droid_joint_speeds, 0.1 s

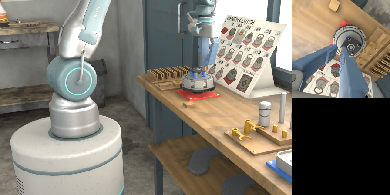R joints -2 20 99 0 60 0, 561 19 121, 2 1 -100, -3 100 0, 13. Torso joints 84. Base. Camera -291 -1059 437, 46 83 -31, 87 -49 -3

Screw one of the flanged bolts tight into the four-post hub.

[0.00, 0.04, -0.07, 0.03, 0.05, -2.13, 0.86, 0.000, 0.000, 0.000, 0.00]
